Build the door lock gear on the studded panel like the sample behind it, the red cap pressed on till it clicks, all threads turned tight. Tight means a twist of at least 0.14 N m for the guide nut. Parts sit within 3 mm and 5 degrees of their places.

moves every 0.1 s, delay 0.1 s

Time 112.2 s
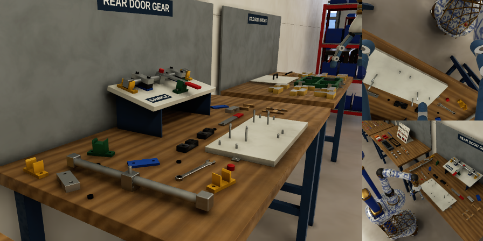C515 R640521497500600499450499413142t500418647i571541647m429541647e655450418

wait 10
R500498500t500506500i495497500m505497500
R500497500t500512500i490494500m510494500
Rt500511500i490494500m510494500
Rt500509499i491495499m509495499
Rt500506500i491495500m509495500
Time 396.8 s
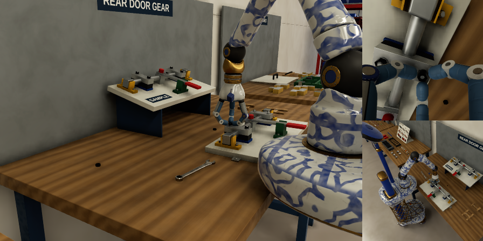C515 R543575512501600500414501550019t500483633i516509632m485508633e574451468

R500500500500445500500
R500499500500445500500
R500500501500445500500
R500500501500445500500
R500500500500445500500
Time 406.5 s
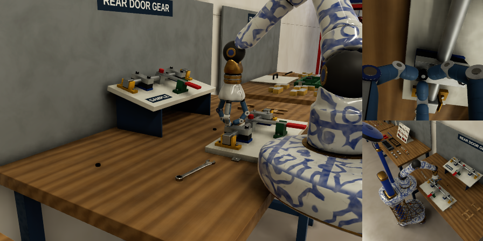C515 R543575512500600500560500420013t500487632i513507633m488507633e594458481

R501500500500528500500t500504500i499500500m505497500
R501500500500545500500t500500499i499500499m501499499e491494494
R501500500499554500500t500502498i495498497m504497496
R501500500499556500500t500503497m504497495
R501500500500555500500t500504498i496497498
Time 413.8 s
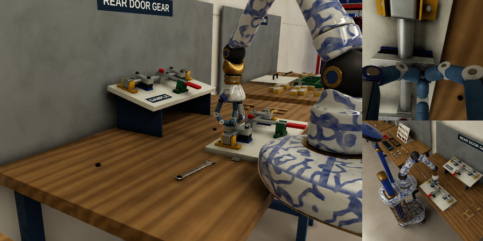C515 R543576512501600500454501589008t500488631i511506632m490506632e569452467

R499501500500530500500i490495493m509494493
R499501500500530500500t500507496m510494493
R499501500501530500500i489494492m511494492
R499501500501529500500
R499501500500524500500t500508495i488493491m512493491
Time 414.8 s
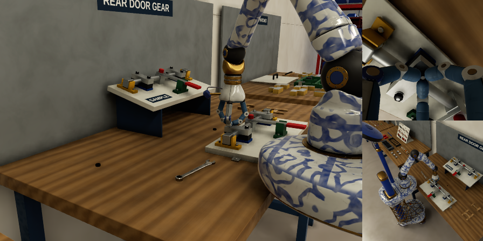C515 R543576512501600500538500592008t500489631i511506632m490506632e563452463

R498501500500515500500
R499501500500515500500t500511492i483491486m516489486
R499501501500515500500t500512492m517489485
R499501501500515500500t500512491i482490485m517489484
R499501501501516500500t500513491i481490484m518488483
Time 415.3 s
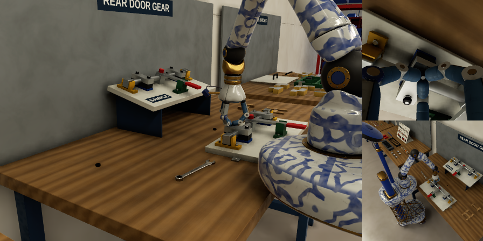C515 R543576512501600500562500579008t500489632i511506632m490506632e561452462

R498501500501516500500
R498501501500515500500t500514490i480489483m519487482
R499501501500514500500i479489481m519487481
R499501501500509500500
R499501501500504500500t500515489i478489480m520486480
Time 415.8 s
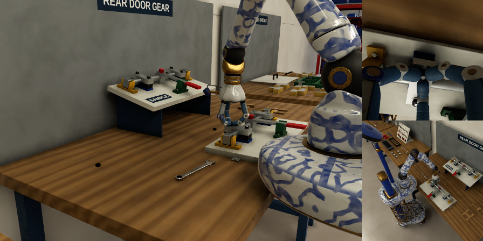C515 R543576512501600500580499561008t500489632i511506632m490506632e559452461

Rt500515488i477488479m521486479
hold
R499501501500502500500
R499501501500508500500
R499501501500513500500
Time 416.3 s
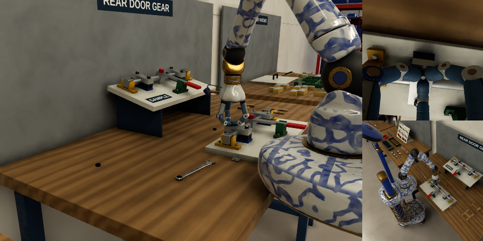C515 R543576512501600500581500558008t500489632i511506632m490506632e559452461

R499501501500510500500
hold
hold
hold
Rm520485478
hold
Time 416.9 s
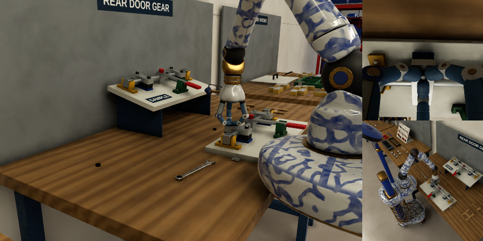C515 R543576512501600500587499549008t500489632i512506632m490507632e558453460

hold
R499500501500499500500t500512491i481491484m516488484
R499499501500497500500t500504498i493497496m506495496
Rt500499500i501500500m500501500
R497497500500498500500t500498500m499501500
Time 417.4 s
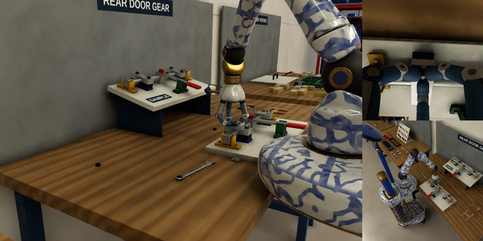C515 R543576512501600500585500552008t500489632i511506632m490507633e558452460

R490489496500494500500t500497500i502501500m498501500
R481483491500489500500t500497500i503502500m498501499
R467488484500482500500t500494500i505503500m496502499e499495490
R456499479500475500500m495502499
R451505477500473500500i503502500m496502500
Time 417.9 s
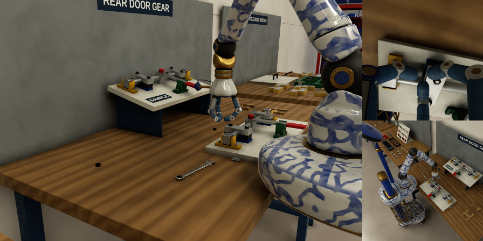C515 R529571506501600500569499573020t500482632i516508632m485509632e557451456

R450507476500473500500t500498500
R450507475500472501500t500499501
R451507476499472501500
R451507476499472501500
R451507476500473501500
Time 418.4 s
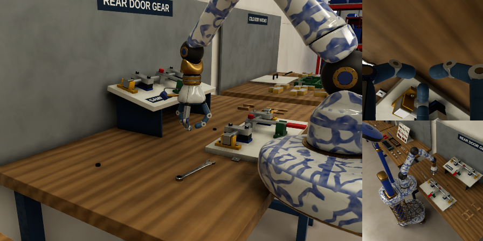C515 R503575493501600500523500597024t500480633i517509632m483510632e546457454

R451507476500473501500
R451507476500473500500
R451507476500473501500
R451507476500472501500
R451506476500472501500
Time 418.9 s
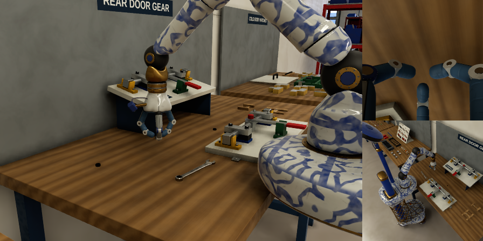C515 R476579481501600500472500596024t500480633i517509632m483510632e534467453

R451507476500473501500
R451507476500473501500
R451507477500473501500
R452507477500473501500
R456507478500475501500
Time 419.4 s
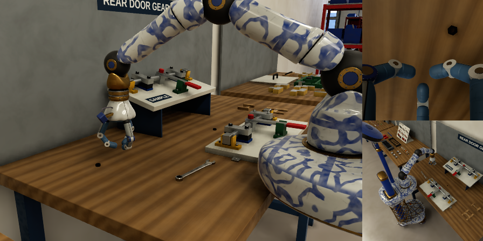C515 R447583467501600500425501566024t500480633i517509632m483510632e520485450

R466505484500481501500
R477503489500487501500
R489501495501493501500
hold
hold
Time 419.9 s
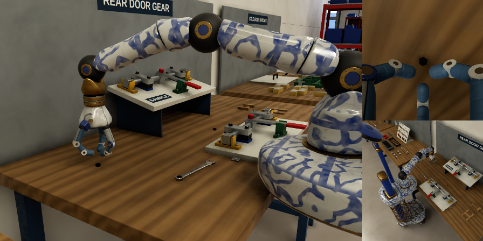C515 R438584463500600501415500553024t500480633i517509632m483510632e515498447

hold
hold
R499505500500490500500
R499510499500480500500
R499514498500475500500
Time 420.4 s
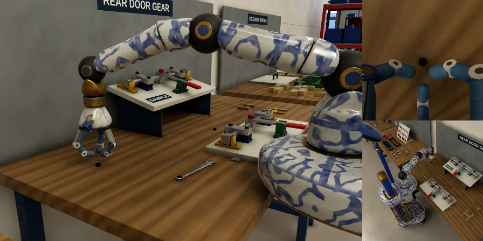C515 R438586463500600500408500540024t500480633i517509632m483510632e514499448

R500516498500475501500
R500516498500483501500
R500514499500492500500
R500508500
hold
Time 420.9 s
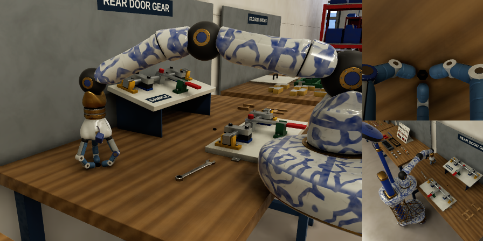C515 R438593462500600500401500515023t500481632i517509632m483510632e514503449

hold
Rt500504501i496498501m503497501
hold
Rt500504500i496498500m504497500
R500502500t500504500i495498500m504497500
Rt500504500i495498500m504498500
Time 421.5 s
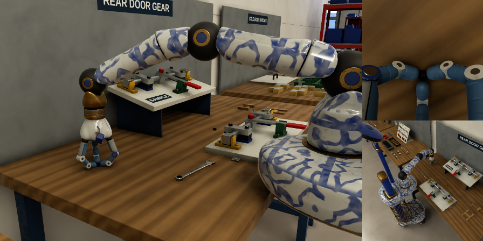C515 R438593462500600500401500515013t500486632i513507632m487507632e514503449

Ri496498500m504498500
Rt500499500i499499499m501500499
Rt500501498i497498497m504498497
Rt500503497i494496495m506497495
Rt500504498
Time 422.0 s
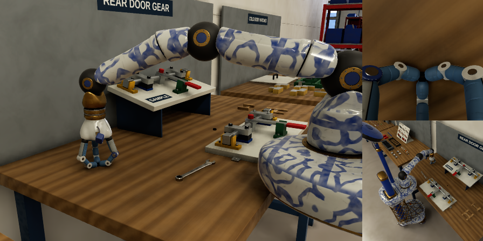C515 R438593462500600500401500515009t500487631i511506631m489506631e514503449

hold
hold
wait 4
R502495502500499500500
R507490505500498500500
R519489515500495500500
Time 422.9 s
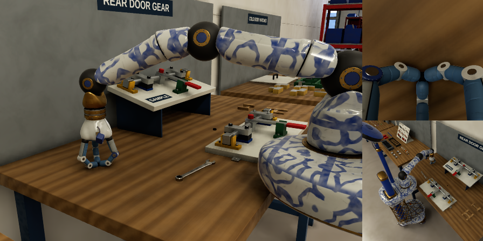C515 R439592463500600500401500514008t500488632i510505631m489506631e515500449

R531491525500491500500
R539493531500489500500
R542493532500488500500
R542493533500488499500
R542494534500488499500
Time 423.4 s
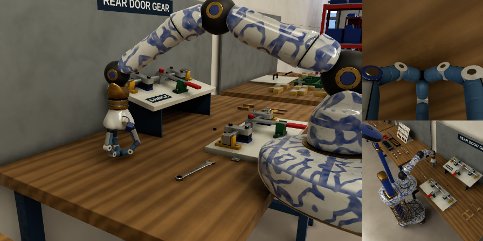C515 R457588477499600500400499496008t500488632i510505631m489506631e527482461

R542494534500488499500
R543494533500488499500
R543494533500488499500
R542494533500487500500
R542494533500487500500t500504497i495498497m505496497e531489521
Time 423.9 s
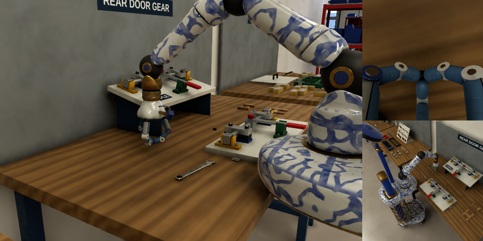C515 R480585495499600500404499473008t500488632i510505631m489506631e542472472

R542494534500488499500e531491520
R542494534500488499500
R542494533500488499500
R542494533501488500500
R542494534501488500500
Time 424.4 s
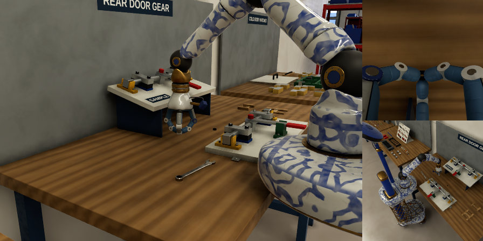C515 R503582512499600500413499451008t500488631i510505631m489506632e559468481

R542494534500488499500
R542494533500488499500
R542495533500488500500
R542494534501487500500
R542494534501487500500
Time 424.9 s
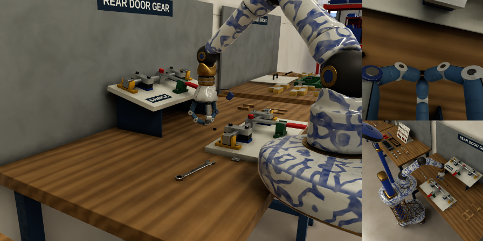C515 R526579530499600499426499433008t500488631i510505631m489506632e575467487

R542494533500488499500
R542495533500488499500
R542495533501488500500
R543494533501488500500
R542494533501487500500
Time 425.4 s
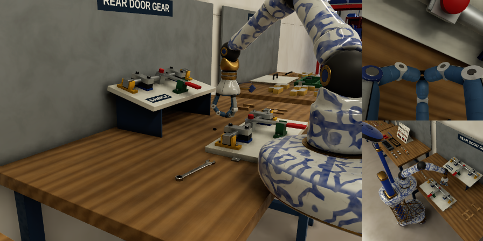C515 R549576548499600500443499418008t500488631i510505631m489506632e590470492

R541495533500488499500
R539495531500489499500
R530496523501491500500
R519497515501494500500
R509498507
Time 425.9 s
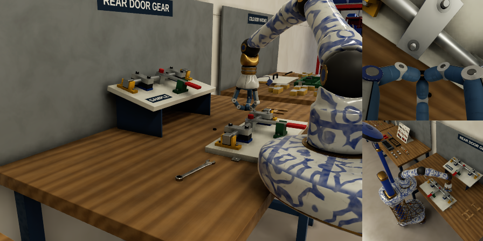C515 R568573563499600500461499408008t500488631i510505631m489506632e599476496

hold
R500500500
hold
R501500500
R509500502
R516499504500499499500
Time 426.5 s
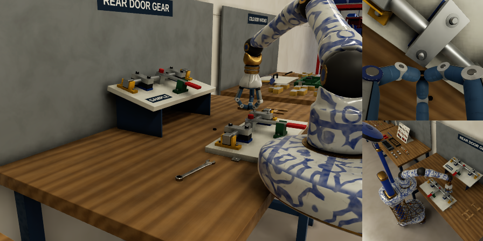C515 R570573564500600500462500407008t500488631i510505631m489506632e600477496

R515501503m504495497
R509503502
R504505501
R501505500
Rm506499496
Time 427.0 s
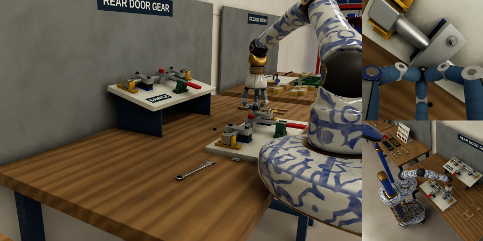C515 R576574565500600500463500407008t500488631i510506631m489504631e602478496

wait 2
R500502500t500502499i497498499m503499499
R500501501t500500501i500499500m500499500
Rt500499500i501500500m499500500
Rt500498500i502501500m498501500
Rt500497500i502501500m497501500
Rt500497500i503501500m497501500
hold
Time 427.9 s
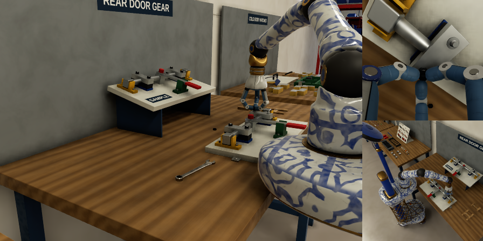C515 R576575565501600500463500407013t500485631i512507631m487505631e602478496

Rm499502500
Rt500499501i501501501m499502501
Rt500499501i501501501m499502501
Rt500502501i499500501m502501501
Rt500505501i497498501m504499501
R500499499500502500500
R500499499500505500500t500505500i496498500m504498500
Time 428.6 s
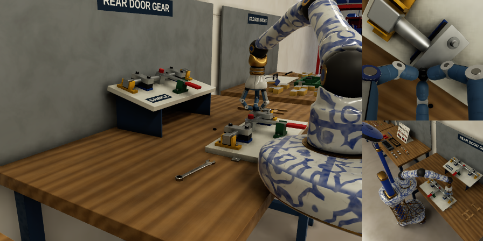C515 R576574565501600500463500407012t500487633i513507633m488507633e602478496

R500500500500511500500t500500499i495497500m505497500
R500500500500529500500t500501499i499500499m501500499
R501500499500548500500t500504497i496498496m504498496
R501501500499557500500i495498496m504497496
R500501500499559500500
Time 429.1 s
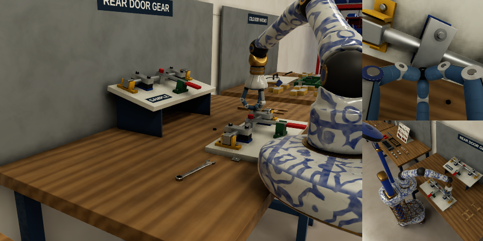C515 R576574565501600500421500439009t500488632i511506632m489506633e597476496

R500501499500559500500m505496496e489497498
R500501499500558500500t500504498i495496497m506496496
R500501499500558500500t500505497i495496496m507496495
R500501500500559500500
R500501500500559500500
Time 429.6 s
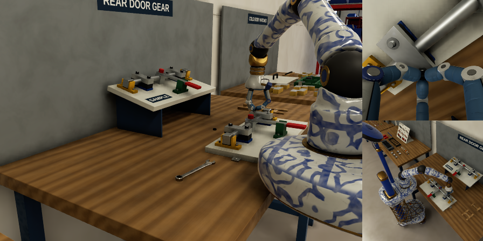C515 R576574565500600500409500542008t500489632i510506632m489506632e590474494

R500501500500559500500
R499501500500559500500t500505497i494495495m508495494
R499501500500558500500
R500501500500558500500t500506496i493494494m510495493
R500501500500559500500
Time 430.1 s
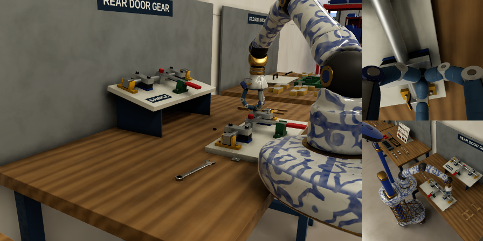C515 R576574565501600500496500600008t500489632i510506632m489506632e582474494

R500501500500559500500
R500501500500559500500
R500501500500558500500
R500501500500558500500
R500501500500559500500
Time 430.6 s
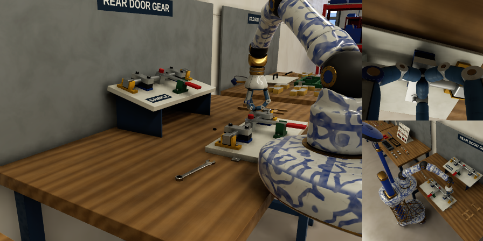C515 R576574565500600499587500550008t500489632i510506632m489506632e574476493

R500501501500559500500
R500501501501558500500
R500501501501558500500
R500501501500559500500t500507496i492493494m511494492e489505500
R501501501500559500500
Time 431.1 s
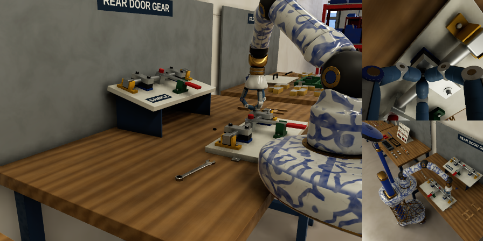C515 R576574565500600500584500446008t500489632i510506632m489506632e567478492

R501501501500559500500
R501502501500555500500
R501501501500534500500
R501501500500512500500
hold
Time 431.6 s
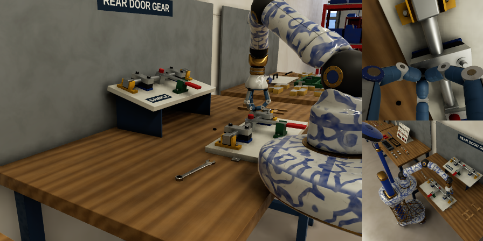C515 R576574565500600500514500401008t500489632i510506632m489506632e562480492

hold
R500501500t500503498i496496497m506497496
R499501500499497499500t500499500i499500500m501500500
R499501500500493499500i501500500m499500500
R499501500500487500500t500498500i502501500m498501500
R499501500500470500500t500497500i503501500m497502500
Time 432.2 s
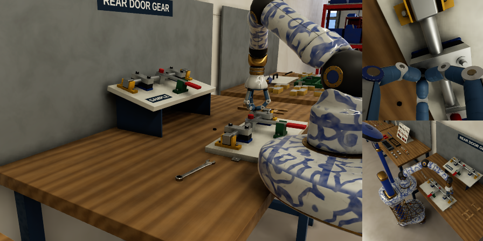C515 R575574565501600500521500402009t500488632i510507632m489506632e562480492

R500500500499454500500t500497500i503502500m497502500
R499500500499446500500t500497500i504502500m497502500
R499500500500445500500t500497500
R500500500500445500500i501500500
R500499499500444500500
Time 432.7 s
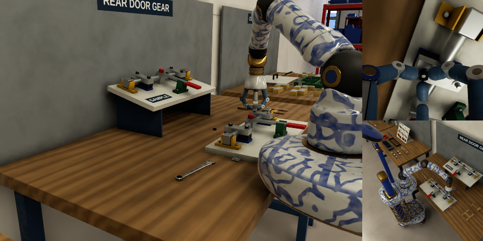C515 R575575565501600500589499454019t500483632i515509632m485508632e568477492

R500499500500444500500
R500500500500445500500
R500500499500445500500
R500500499499445500500
R500500499499445500500
